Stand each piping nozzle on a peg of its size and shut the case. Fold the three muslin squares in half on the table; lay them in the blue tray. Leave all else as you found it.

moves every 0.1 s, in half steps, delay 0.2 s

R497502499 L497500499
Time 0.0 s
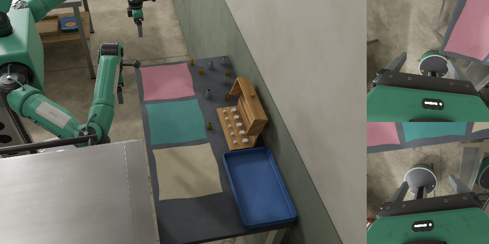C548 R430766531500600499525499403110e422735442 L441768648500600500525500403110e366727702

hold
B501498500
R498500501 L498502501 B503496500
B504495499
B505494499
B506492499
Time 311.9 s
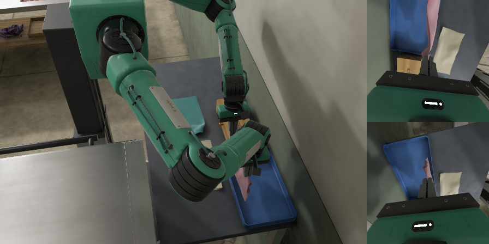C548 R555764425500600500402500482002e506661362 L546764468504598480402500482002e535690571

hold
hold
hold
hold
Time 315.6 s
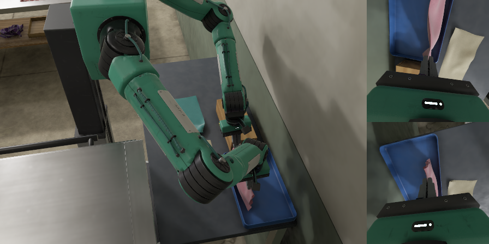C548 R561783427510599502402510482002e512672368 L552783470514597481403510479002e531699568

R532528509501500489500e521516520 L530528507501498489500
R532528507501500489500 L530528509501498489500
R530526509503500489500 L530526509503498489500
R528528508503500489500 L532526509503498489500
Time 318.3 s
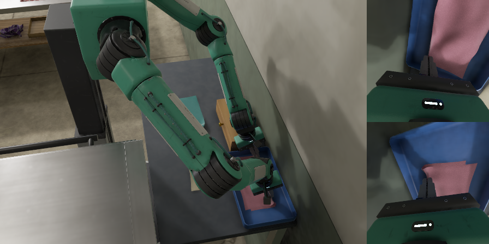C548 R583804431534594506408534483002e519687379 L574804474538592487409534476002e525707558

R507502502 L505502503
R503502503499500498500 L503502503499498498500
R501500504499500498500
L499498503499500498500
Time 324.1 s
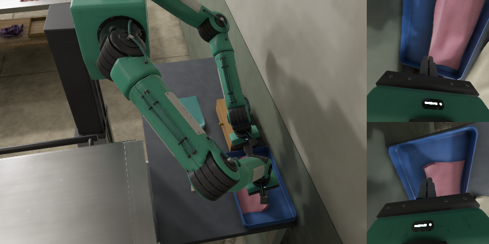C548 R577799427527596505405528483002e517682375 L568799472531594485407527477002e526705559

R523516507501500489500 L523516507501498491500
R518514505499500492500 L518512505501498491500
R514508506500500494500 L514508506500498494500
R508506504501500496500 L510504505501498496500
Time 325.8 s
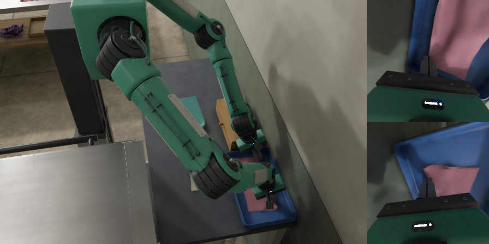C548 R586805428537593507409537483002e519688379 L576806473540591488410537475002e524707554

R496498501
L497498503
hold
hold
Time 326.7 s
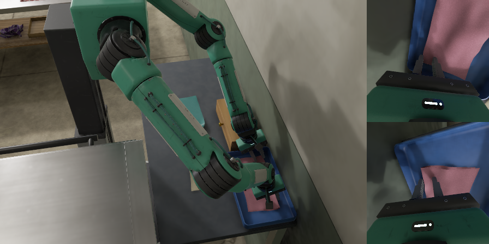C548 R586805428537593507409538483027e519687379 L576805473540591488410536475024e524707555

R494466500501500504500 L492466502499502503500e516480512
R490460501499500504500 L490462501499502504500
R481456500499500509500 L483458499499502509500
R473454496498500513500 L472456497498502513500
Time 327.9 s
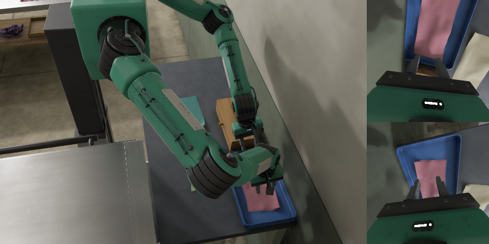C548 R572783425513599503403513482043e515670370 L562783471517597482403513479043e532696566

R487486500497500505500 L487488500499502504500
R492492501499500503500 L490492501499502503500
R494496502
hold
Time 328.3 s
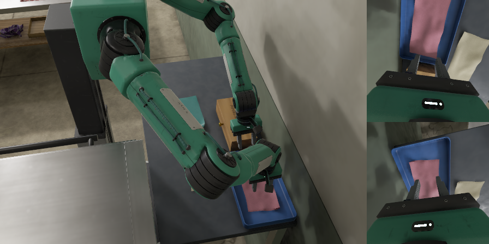C548 R569780425507600502402508482043e515669369 L559779470511598481402507481043e533696567

hold
R495498504 L493498504
R488498508 L488500508501500502500
R479500513499500503500 L479502513503500501500
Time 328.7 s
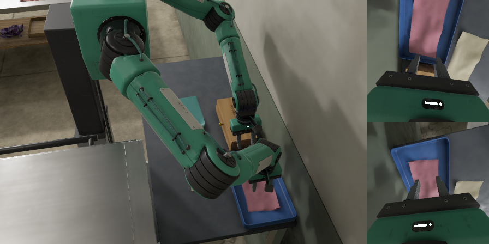C548 R568780425507600502402507482043e515669369 L558780470510598481402507481043e533696567

R470502518 L470504518503500503500
R462504525499500503500e508502506 L461504523505500503500
R453506530 L455506529506500504500
R448506535501500504500 L445508532506500506500
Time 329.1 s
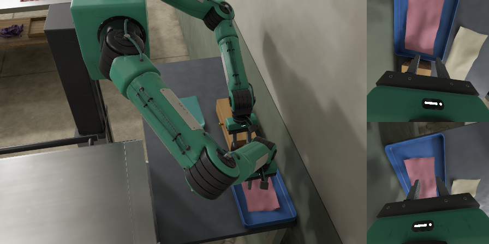C548 R561781429505600501402505482043e515669369 L552781474508598484402505481043e532697570

R441510538499500504500 L438510537508500506500e498502520
R439510539499500504500 L437510539508500506500
R438512541499500504500 L440512536508500506500
R444518541499500504500 L443522539508502506500
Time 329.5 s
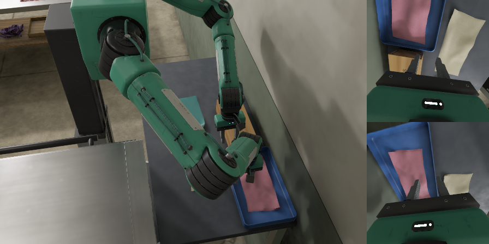C548 R550783436503600500402503482043e515672370 L541783481505599489402502481043e532698575

R448528540499500504500 L448528540508502506500
R458534539 L455534537508500504500
R466536538 L465538534507500502500
R474536531e517530528 L474536529506500500500
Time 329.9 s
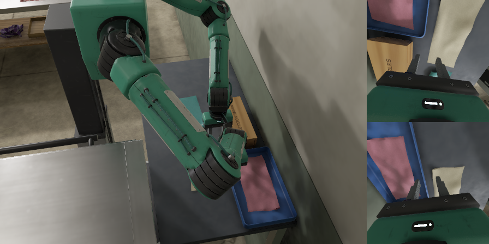C548 R540789444500600500402500482043e518678374 L530789489501600495402500482043e529701580

R479532526e516524524 L479532526504500501500
R484526522 L483526520504500501500
R487520517 L487520517
R489512510 L489512512503500501500
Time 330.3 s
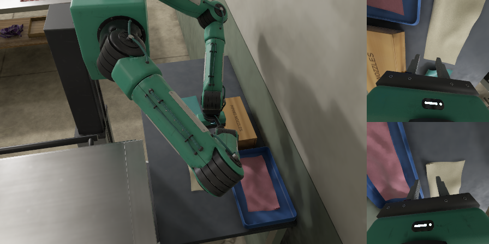C548 R535797451500600500402500482043e521684379 L525797495500600499402500482043e527705581

R492506507 L492508507
L495502504
Le503494497
R499498503
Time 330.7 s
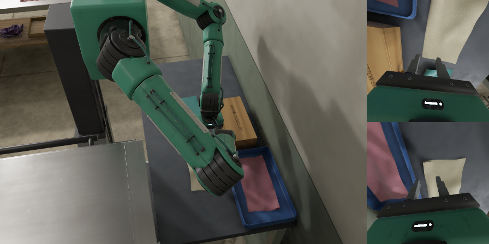C548 R534799451500600500402500482043e521686380 L524799496500600500402500482043e526706581

hold
hold
hold
R498500501500500500489 L501502502
R499506503 L503506503
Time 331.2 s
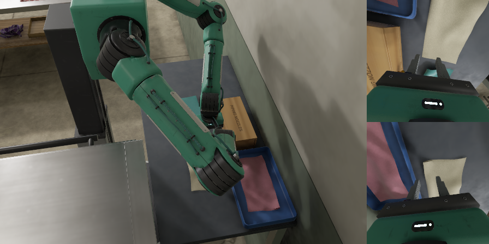C548 R534799452500600500402500482043e521686381 L524799496500600500402500482043e527705581

R499512503 L505512503499500498500
R501516502499500498500 L508518504
R503520501 L510522505
R501524502 L509522503
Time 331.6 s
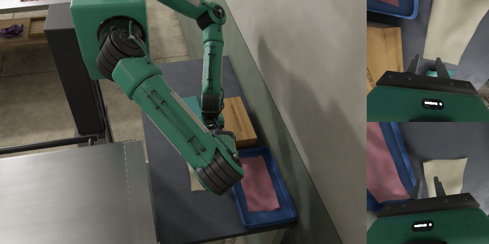C548 R535802452500600500402500482032e521688382 L525802496500600500402500482043e526707581

R499522503 L505522503
R497518503 L501518502
R499512503 L499512503
R499506503 L499506503
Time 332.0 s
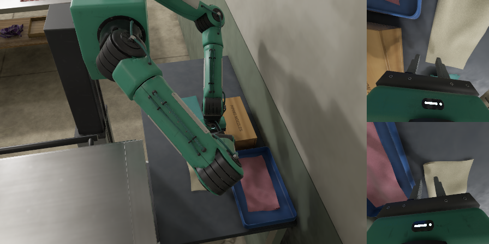C548 R535807452500600500402500482032e521691384 L527807497500600500402500482043e525709580

hold
R498498501 L498500501
hold
R498498501
hold
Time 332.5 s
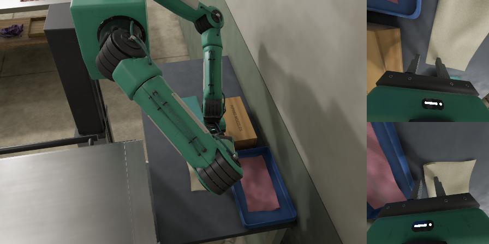C548 R535808452501600500402501482032e521691384 L527808496500600500402500482043e524709579

R498500501
L499500503
R497500503 L499502503
R497502503
R498502501 L496502501
R498502501
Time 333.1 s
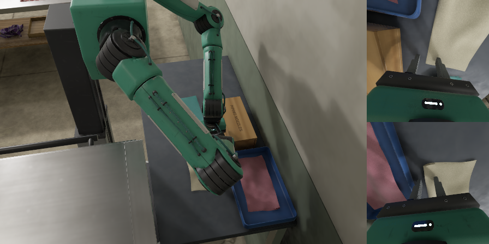C548 R535808452501600500402501482032e521692384 L527808497500600500402500482043e524710579

L498502501
R499500503
R499500503 L498502501
R496502501
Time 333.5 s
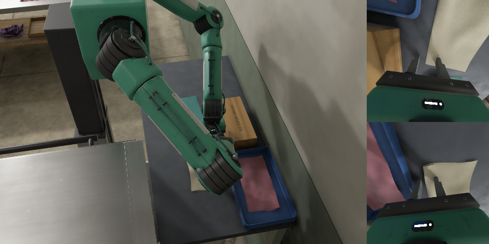C548 R535809452501600500402501482032e521692384 L527809497500600500402500482043e524710579

R494502502 L494502502
R492502501 L489502499
R489502499 L485502500
R487502500 L485502499
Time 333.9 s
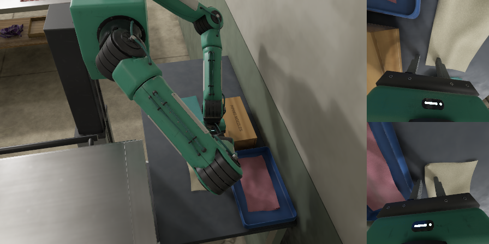C548 R535809452501600500402501482032e521692384 L527809496500600500402500482043e524710579

R487502498 L485502500
R487500498 L485502500
L490502501
hold
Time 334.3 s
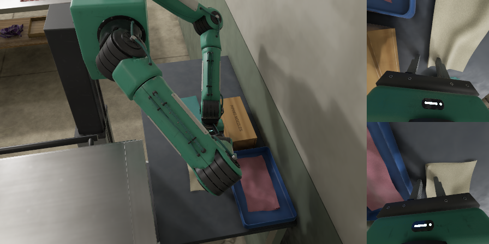C548 R533809452501600500402501482032e520692384 L524809496500600500402500482043e523711579

hold
R496500499500500500494 L492500502501500497489
R494498500500500500487 L490498501501500497477
R492496501 L490496501500500500500
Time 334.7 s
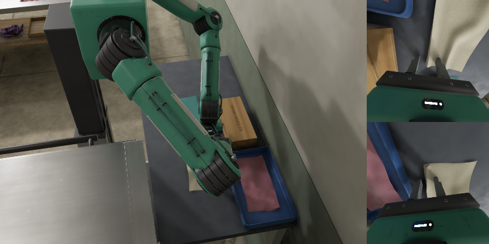C548 R533809451501600500402501482032e520692384 L524809496501600500402500482043e523711579

R494496500 L492496501
hold
hold
R498498501499500498482 L498498501500500500480
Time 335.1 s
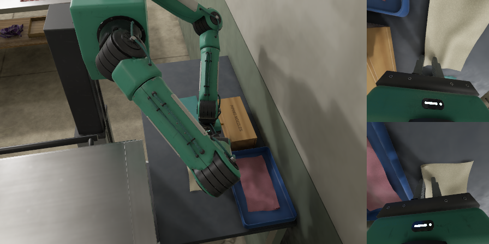C548 R532809451500600500402500482019e520692383 L522809496501600500402501482020e523711579

hold
R498496501500500500500
hold
R497498503
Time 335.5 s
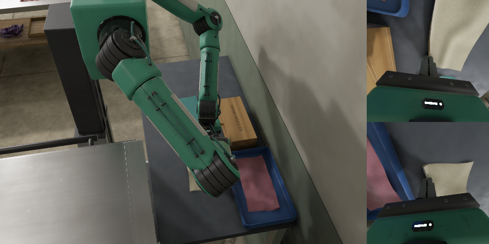C548 R532809451501600500402501482002e520692383 L522809495501600500402501482002e523711579

hold
hold
hold
hold
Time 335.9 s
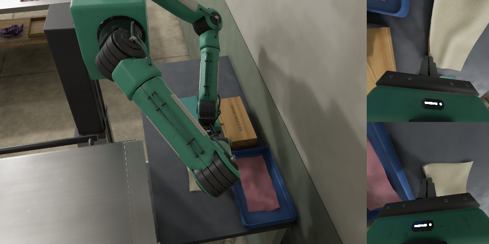C548 R532809451501600500402501482002e520692383 L522809496501600500402501482002e523711579

hold
R498494501 L496494501
R498490501 L496488501
R496482501 L496482501497500499500
R494474500 L494476502
R492464501 L492466501496500499500
R489456499 L489458499496500499500
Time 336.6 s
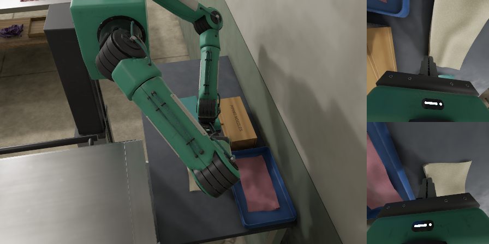C548 R531805451501600500402501482002e519690381 L522805495501600499402501482002e524710580

R489452499 L490452501496500499500
R491448499 L491448499494500500500
R492446496 L492448496494500500500e515476514
R494446494e496466480 L496448495496500499500
